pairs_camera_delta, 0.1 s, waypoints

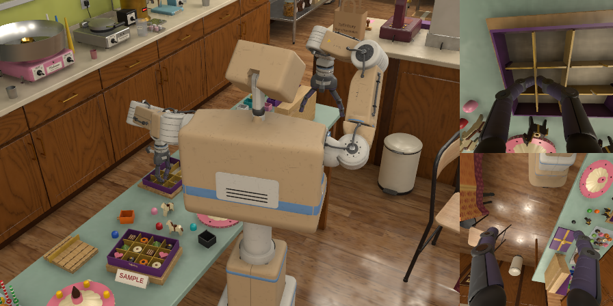R 334 -153 1823, 3 85 53, -95 -14 27, 126, tips 0 -74 146, 0 74 147. L -291 114 2200, 0 87 49, 52 -42 74, 0, tips 0 6 146, 0 -8 146. Base. Camera 1298, -3 -84 -54

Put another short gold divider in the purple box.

R: position x=+0 y=+0 z=+1 | L: position x=+0 y=+1 z=+0 rotation rx=-0.1 ry=-0.1 rz=+0.3 grip=+2 thumb thumb_x=+0 thumb_y=+3 thumb_z=+0 index index_x=+0 index_y=-3 index_z=+0 | base forward=+0 left=+0 turn_left=+0.0
